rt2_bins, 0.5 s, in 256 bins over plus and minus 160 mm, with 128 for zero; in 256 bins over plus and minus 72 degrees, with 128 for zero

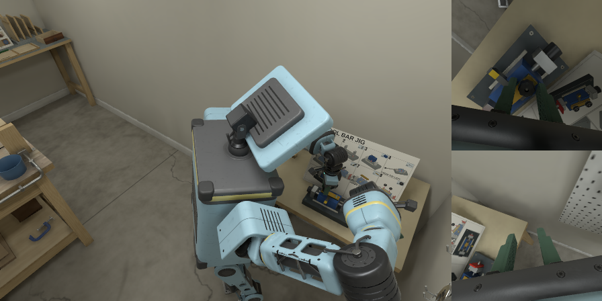R 459 -259 324, 63 -14 -77, -23 -97 -1, 34. L 423 90 105, 0 0 -100, 27 96 0, 33. Base. Camera -102 -642 1125, 8 72 -69, 99 -15 -5

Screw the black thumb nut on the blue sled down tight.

0 128 128 128 128 128 128 176 128 128 128 129 128 232 179 128 128 128
